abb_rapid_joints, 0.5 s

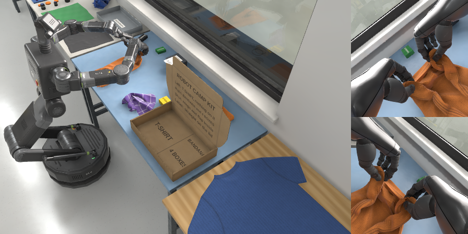R joints 93 19 -81 69 75 -50 25, 670 6 75, 1 21 -98, 87 49 11, 0, tips 17 44 122, 22 59 126, 4 58 125, -13 53 122, -28 55 109. L joints 88 35 -75 88 59 -60 44, 648 104 76, 7 -17 -98, -97 23 -11, 2, tips 16 -43 122, 20 -60 125, 4 -61 125, -13 -55 121, -28 -56 109. Torso joints 190. Base. Camera -168 -1655 1385, 39 56 -74, 82 -57 1
T_ROB_R: MoveAbsJ [92.7,19.3,-80.9,68.9,74.8,-50.3,24.8], vmax, fine, tool0;
T_ROB_R: g_MoveTo 0.0;
T_ROB_R: Set_thumb [17.2,43.5,121.9];
T_ROB_R: Set_index [21.5,58.5,125.6];
T_ROB_R: Set_middle [4.3,58.4,125.1];
T_ROB_R: Set_ring [-12.6,53.4,121.6];
T_ROB_R: Set_little [-28.0,55.2,109.0];
T_ROB_L: MoveAbsJ [88.1,34.9,-75.1,87.5,58.8,-59.6,44.3], vmax, fine, tool0;
T_ROB_L: g_MoveTo 1.7;
T_ROB_L: Set_thumb [15.9,-43.5,121.8];
T_ROB_L: Set_index [20.5,-59.8,125.4];
T_ROB_L: Set_middle [3.9,-60.5,124.9];
T_ROB_L: Set_ring [-12.7,-54.8,121.3];
T_ROB_L: Set_little [-27.8,-56.0,109.5];
Set_torso [190.0];
Set_base [0.0,0.0,0.0];

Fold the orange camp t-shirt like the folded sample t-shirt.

T_ROB_R: MoveAbsJ [93.0,22.2,-81.2,75.4,71.4,-50.2,29.6], vmax, fine, tool0;
T_ROB_R: Set_thumb [19.3,69.5,108.9];
T_ROB_R: Set_index [19.9,39.8,117.9];
T_ROB_R: Set_middle [4.7,50.2,121.5];
T_ROB_R: Set_ring [-12.6,51.9,121.7];
T_ROB_R: Set_little [-28.0,54.2,109.0];
T_ROB_L: MoveAbsJ [88.8,36.8,-76.2,92.8,56.2,-60.1,48.3], vmax, fine, tool0;
T_ROB_L: g_MoveTo 0.0;
T_ROB_L: Set_thumb [19.0,-68.3,108.7];
T_ROB_L: Set_index [20.4,-41.9,118.1];
T_ROB_L: Set_middle [4.5,-51.2,120.9];
T_ROB_L: Set_ring [-12.7,-53.8,121.3];
T_ROB_L: Set_little [-27.7,-56.0,109.5];
Set_base [0.1,0.0,0.0];
